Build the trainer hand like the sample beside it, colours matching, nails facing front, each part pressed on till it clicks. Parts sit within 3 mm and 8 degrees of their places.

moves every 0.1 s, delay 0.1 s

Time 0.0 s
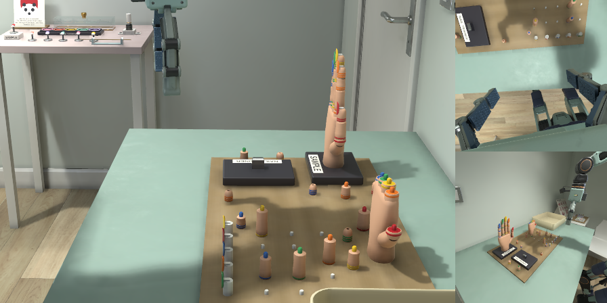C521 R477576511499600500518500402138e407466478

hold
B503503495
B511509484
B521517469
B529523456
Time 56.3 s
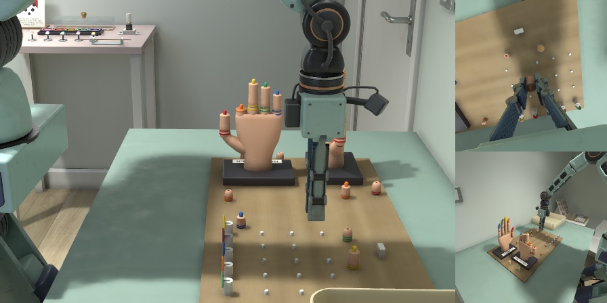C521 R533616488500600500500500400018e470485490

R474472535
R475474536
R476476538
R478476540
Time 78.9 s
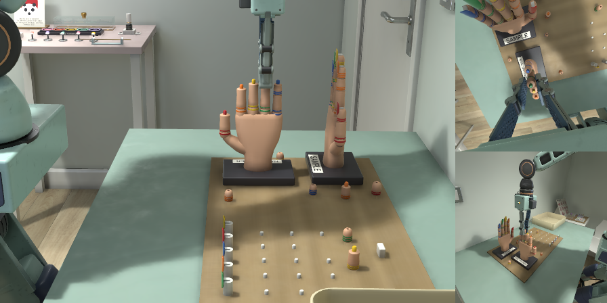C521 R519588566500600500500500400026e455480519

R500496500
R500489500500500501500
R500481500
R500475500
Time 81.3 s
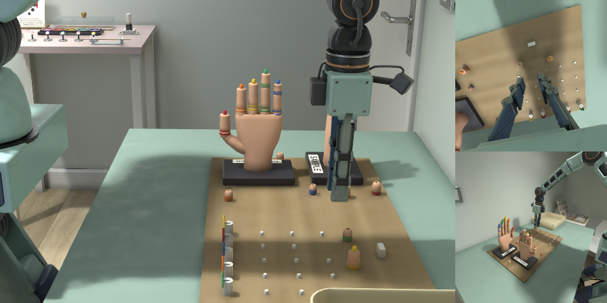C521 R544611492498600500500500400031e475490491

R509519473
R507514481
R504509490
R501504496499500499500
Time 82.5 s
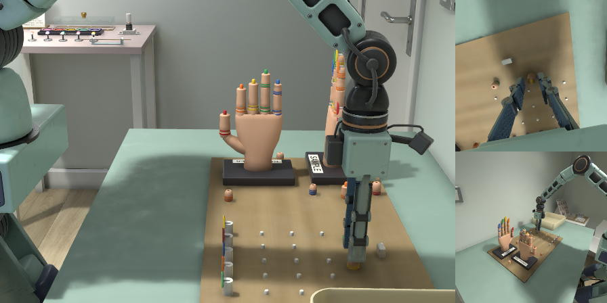C521 R549630477499600500500500400031e484501485

R500509500500500500469
R500505500
R500502500
hold
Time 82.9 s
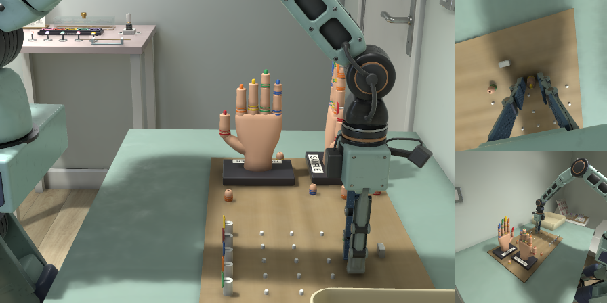C521 R549634477499600500500500400025e486503484

hold
hold
hold
hold
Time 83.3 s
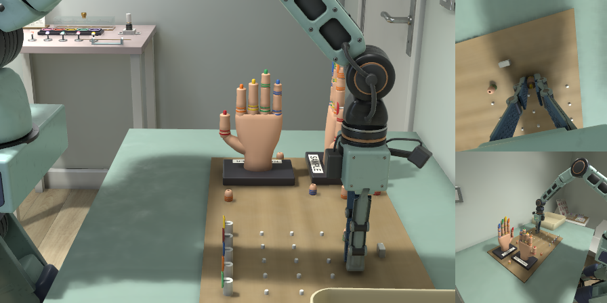C521 R549634477499600500500500400016e486503484

R500493500
R499484502
R496474508
R494468515
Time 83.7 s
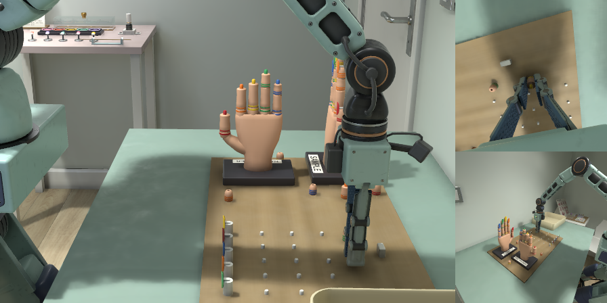C521 R549632477499600500500500400016e484501485

R490464524
R487464532
R485466537
R484469539
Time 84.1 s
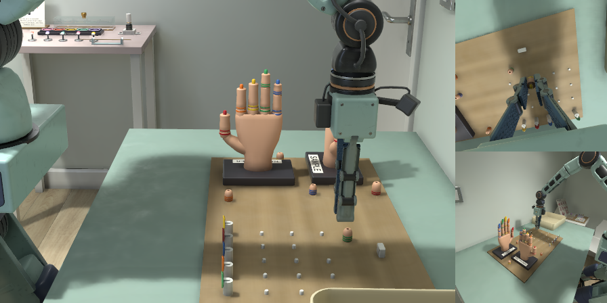C521 R545615488500600499500499400016e476491490

R484471540
R484472540
R484473541
R482474543
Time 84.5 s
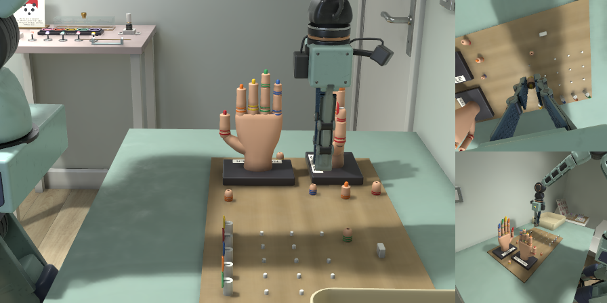C521 R538602505499600499500499400016e466483498

R482476543
R483477543
R483477543
R483477544
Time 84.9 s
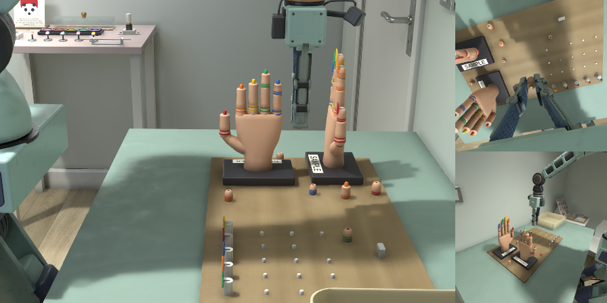C521 R530591524499600499500499400016e457477504

R482478545
R481479545
R481480545
R482481544
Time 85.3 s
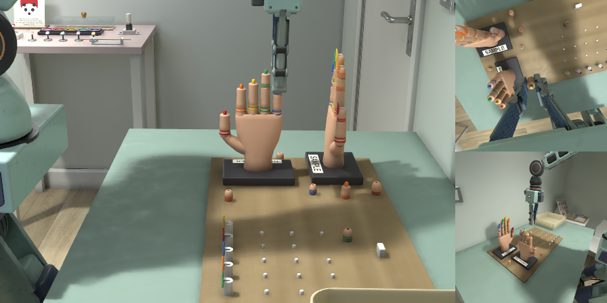C521 R523581543499600499500499400016e451475509

R484483541
R486487536
R489492526
R493496518
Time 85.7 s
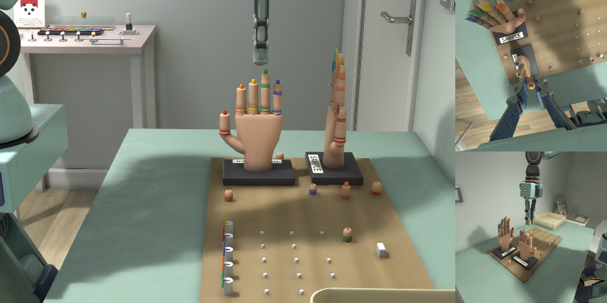C521 R516574561499600499500499400016e449475514

R497498509
hold
hold
hold
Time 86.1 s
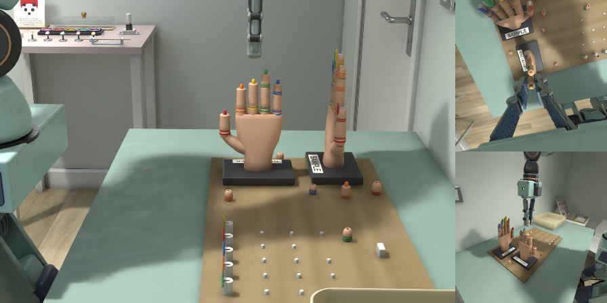C521 R514573566499600499500499400016e449475515

R500509500
R501518500
R501520500
R500517500
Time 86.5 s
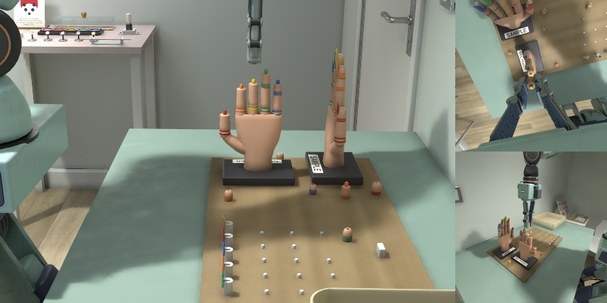C521 R514575566499600499500499400016e450476516

R500513500
R500509500
R500507500
R500507500
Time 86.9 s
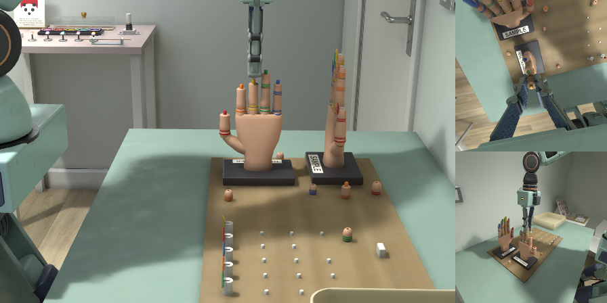C521 R514582566499600499500499400016e451477517

R500508500
R500511500
R500515500500500500500
R500518500
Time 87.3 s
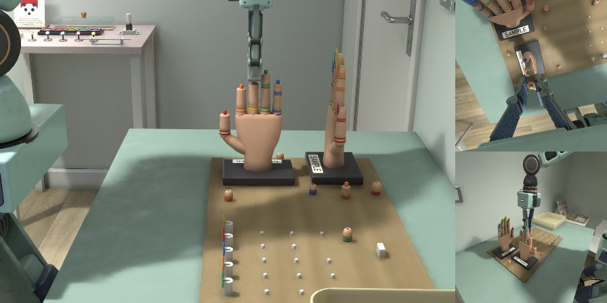C521 R514585566499600499500499400016e452478517

R500516500
hold
R500512500
R500508500
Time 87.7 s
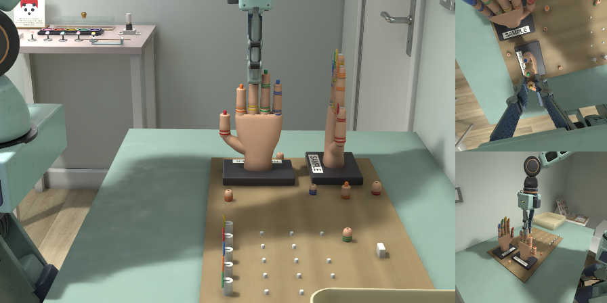C521 R514585566500600500500500400016e452478518

R500504500
R500502500
R500501500
hold
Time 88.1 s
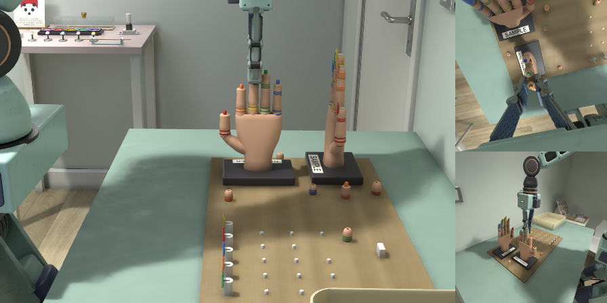C521 R514585566500600499500499400016e452478517

hold
R500501500500500500513
hold
R500501500
hold
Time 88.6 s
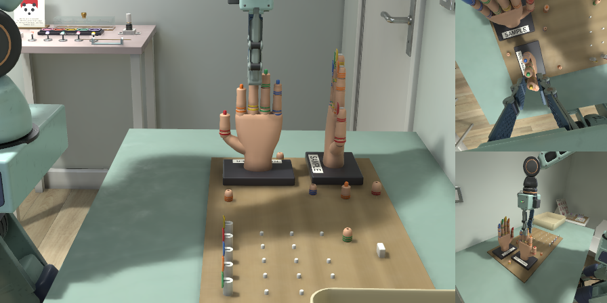C521 R514586566500600499500499400029e452478517

R500496500
R500488500500500501500
R500478500
R500470499
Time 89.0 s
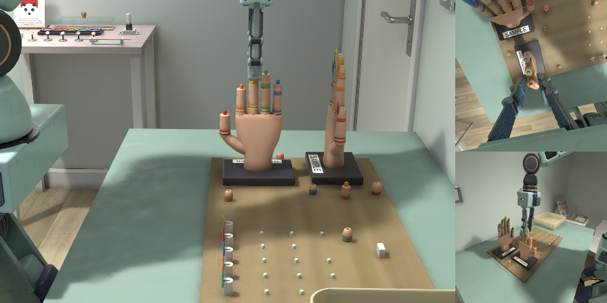C521 R514583566499600499500499400029e451477517

R502468498500503500500
R506472496500508500500
R510480495500513500500
R513487494500516500500
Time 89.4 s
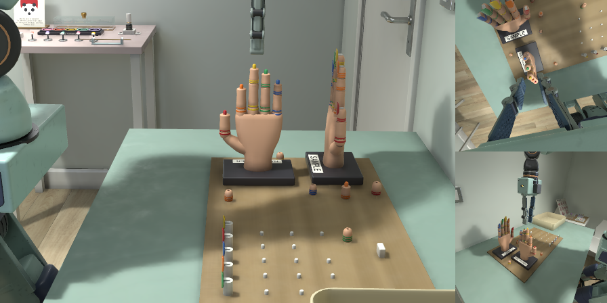C521 R516569565499600500492500400029e449475515

R514493492500517500500
R514497491500518500500
R514499492500518500500
R514502492499518500500
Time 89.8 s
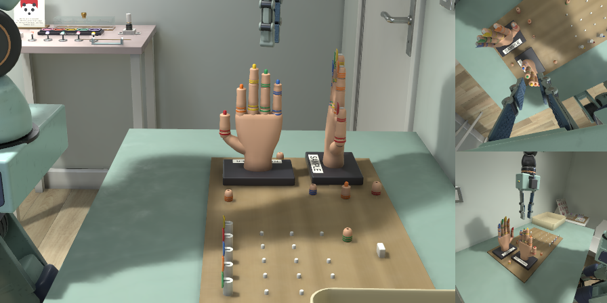C521 R522566561499600500466500406029e450476515

R514503492499518500500
R514504492500518500500
R515506492500518500500
R515507492500519499500
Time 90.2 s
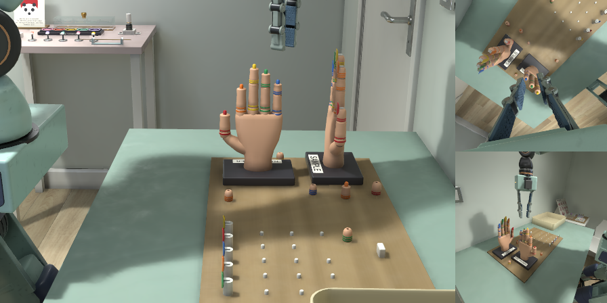C521 R527567558499600499444499417029e453478516

R514508493500518499500
R513509492500518500500
R514510492500518500500
R515511492500518499500
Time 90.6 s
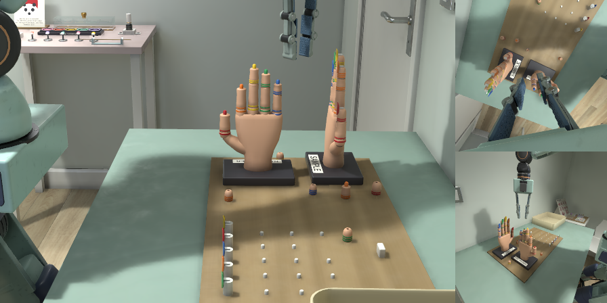C521 R534572554499600500421499439029e457481518

R514512492500518499500
R514514492500518500500
R514515492500518500500
R514516492500518500500
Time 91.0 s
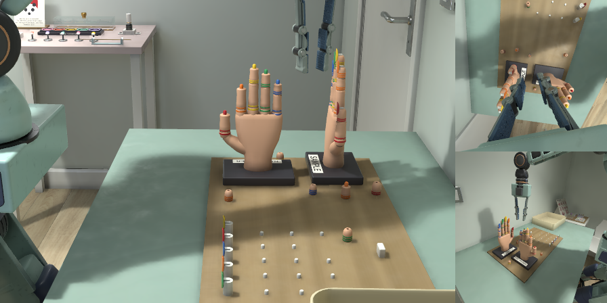C521 R540577551499600500407499462029e461484519

R514518492500518500500
R514520492500518499500
R514522492500518499500
R514524492500518500500
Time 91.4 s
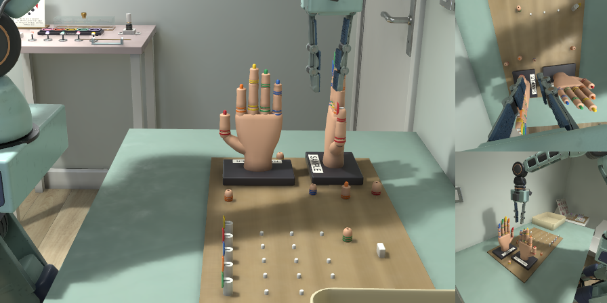C521 R546584548499600500401499486029e466489521

R515528492500518500500
R514533492500518499500
R513538492500517499500
R512545493500516500500
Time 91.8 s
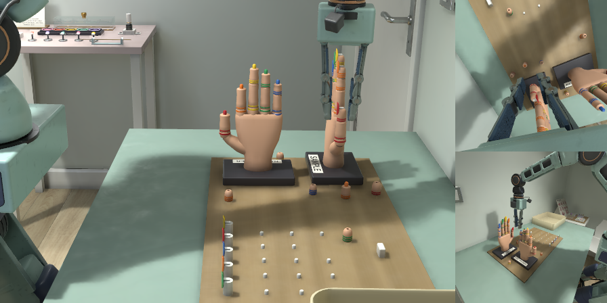C521 R552599544499600500401499517029e473496523

R511547494500513500500
R507544497500509499500
R504535498500504499500
R501525500500502499500
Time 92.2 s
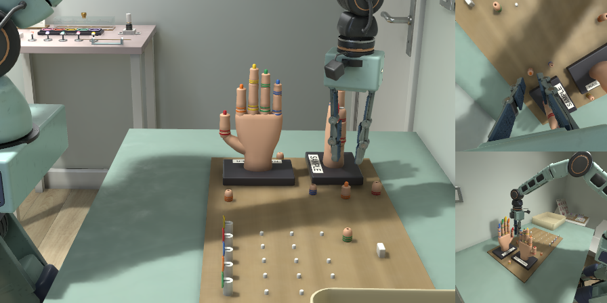C521 R556616541499600500406499533029e480506525

R500515500
R500506500
hold
hold
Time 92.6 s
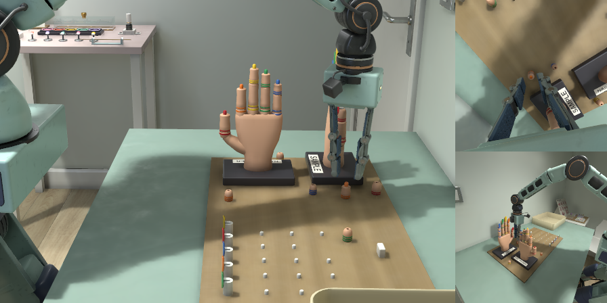C521 R557624541500600500406500535029e482510526

hold
R500509500
R500518500
R500521500
R500516500
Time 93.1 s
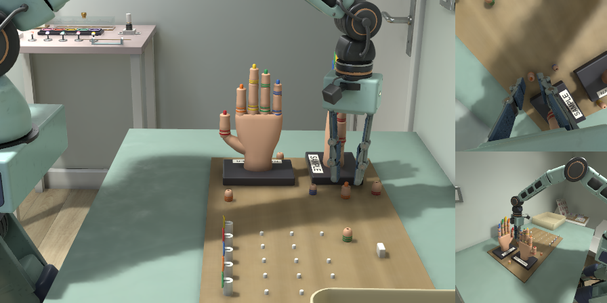C521 R557628541499600500406500535029e483512527

R500512499
R500508500500500500471
R500505500
R500503500
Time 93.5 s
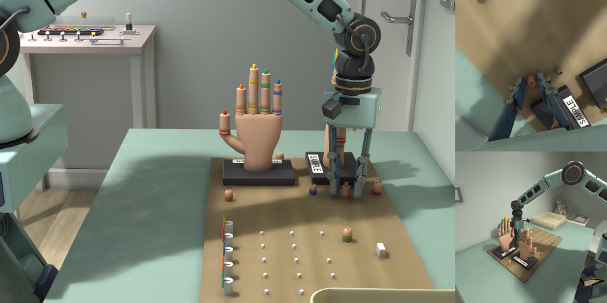C521 R557633541499600499406500534028e485515527

hold
hold
hold
hold
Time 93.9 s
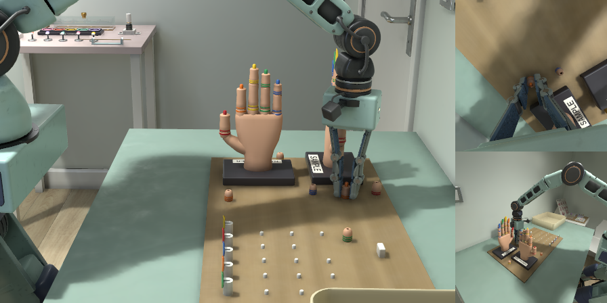C521 R557634541499600499406500534016e485515527

R500493500
R500484500
R499472500500499500500
R498464500
